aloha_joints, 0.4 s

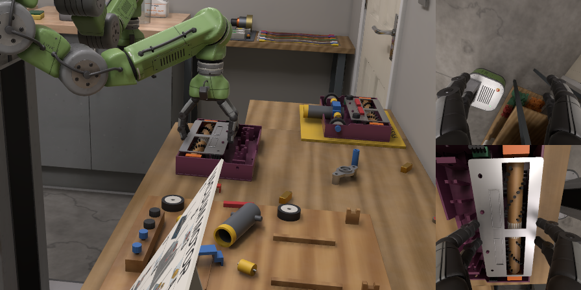R joints -32 -19 63 67 123 144 -24, 411 4 53, 0 -1 -100, -100 3 0, 95, tips 18 -56 147, 18 54 147, -18 54 147, -18 -56 147. L joints 88 -38 77 70 127 139 -119, 90 529 57, 0 0 -100, 92 39 0, 126, tips 18 74 147, 18 -74 147, -18 -74 147, -18 74 147. Torso joints 699. Base. Camera 557 -1329 524, -9 93 -35, 99 11 4
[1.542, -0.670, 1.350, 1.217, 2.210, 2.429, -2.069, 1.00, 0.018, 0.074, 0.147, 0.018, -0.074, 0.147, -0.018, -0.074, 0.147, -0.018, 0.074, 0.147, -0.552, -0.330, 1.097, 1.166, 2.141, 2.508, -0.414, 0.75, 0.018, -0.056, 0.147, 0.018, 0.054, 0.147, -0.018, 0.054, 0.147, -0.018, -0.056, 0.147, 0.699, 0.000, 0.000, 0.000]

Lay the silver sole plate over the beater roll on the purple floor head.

[1.542, -0.671, 1.350, 1.217, 2.210, 2.430, -2.069, 1.00, 0.018, 0.074, 0.147, 0.018, -0.074, 0.147, -0.018, -0.074, 0.147, -0.018, 0.074, 0.147, -0.552, -0.330, 1.095, 1.167, 2.141, 2.507, -0.411, 0.80, 0.018, -0.060, 0.147, 0.018, 0.058, 0.147, -0.018, 0.058, 0.147, -0.018, -0.059, 0.147, 0.699, 0.000, 0.000, 0.000]
